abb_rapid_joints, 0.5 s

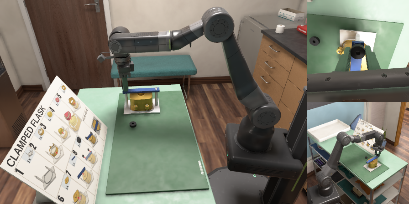R joints -7 40 53 0 87 163, 659 11 128, 0 0 -100, 41 -91 0, 28. Torso joints 329. Base. Camera 353 864 652, 17 -81 -56, -98 -19 -2
MoveAbsJ [-7.4,39.8,53.3,-0.1,86.8,163.2], vmax, fine, tool0;
g_MoveTo 28.2;
Set_torso [328.7];
Set_base [0.0,0.0,0.0];

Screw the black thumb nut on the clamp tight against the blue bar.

MoveAbsJ [-7.4,39.9,53.2,-0.1,86.8,156.2], vmax, fine, tool0;
g_MoveTo 43.2;
Set_base [0.1,0.2,0.0];
